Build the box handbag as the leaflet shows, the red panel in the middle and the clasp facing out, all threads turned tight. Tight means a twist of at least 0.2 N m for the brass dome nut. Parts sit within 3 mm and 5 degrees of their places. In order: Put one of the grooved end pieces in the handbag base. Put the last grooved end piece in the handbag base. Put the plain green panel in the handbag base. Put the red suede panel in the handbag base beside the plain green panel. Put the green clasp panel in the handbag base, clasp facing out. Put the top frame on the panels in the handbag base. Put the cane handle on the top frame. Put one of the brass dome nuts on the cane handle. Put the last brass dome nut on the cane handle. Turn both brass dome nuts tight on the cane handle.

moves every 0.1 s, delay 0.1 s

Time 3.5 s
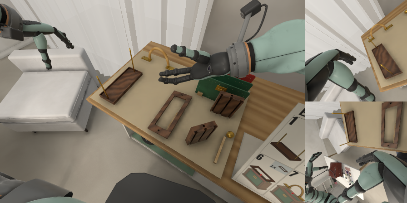C555 R505548314408465516468593519081t513490603i518589604m503590605e612540258 L424565337500600500471500404081t513510603i518411604m503411605e365549269 E516547

R558474569463544546500
R575490568464547545500
R586503560463547546500e508506488
R587509548460543553500e506511492
R581515534460539560500e504510495
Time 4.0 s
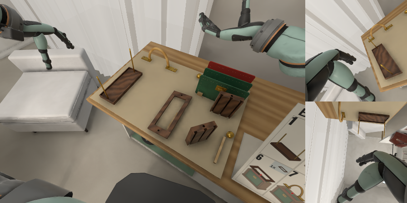C555 R543543348490457590416553516081t513490603i518589604m503590605e616543252 L424566337500600500471500404081t513510603i518411604m503411605e365549269 E516547

R573523520463538562500
R564529507467537560500
R555535497470536556500
R545536489473534552500
R535533483476533547500
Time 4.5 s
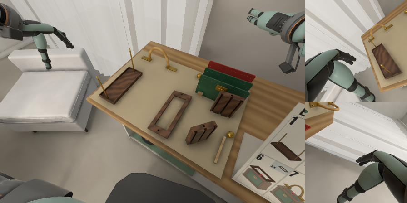C555 R583564353551557564436475573081t513490603i518589604m503590605e619549248 L424565337500600500471500404081t513510603i518411604m503411605e365549269 E516547

R526529480478531541500e501506498
R518526478480529536500e501507498
R512521478482526531500e501505498
R509517479485523526500e501505498
R506512481487519520500e500504500
